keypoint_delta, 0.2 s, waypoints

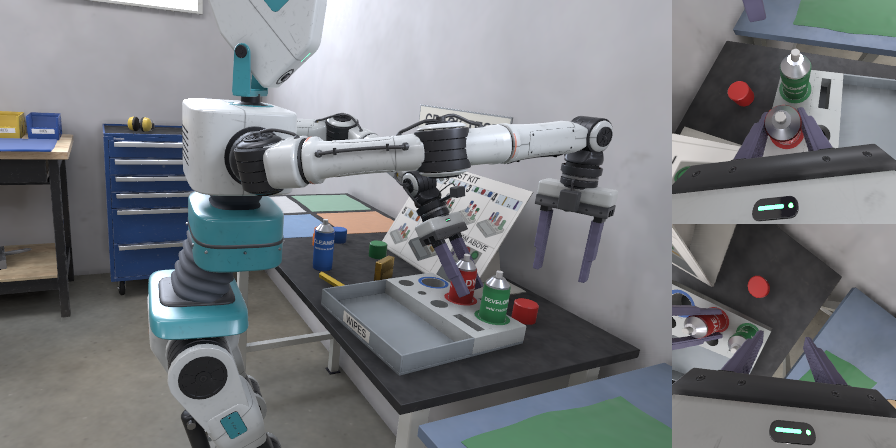R 461 320 913, 0 100 0, 74 0 -68, 75. L 324 415 1018, 45 79 -42, -68 0 -74, 51. Base. Camera 489, 2 28 96, 100 -8 0

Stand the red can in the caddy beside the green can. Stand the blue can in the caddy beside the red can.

R500500500 L500505500504500504496500496 B500500500
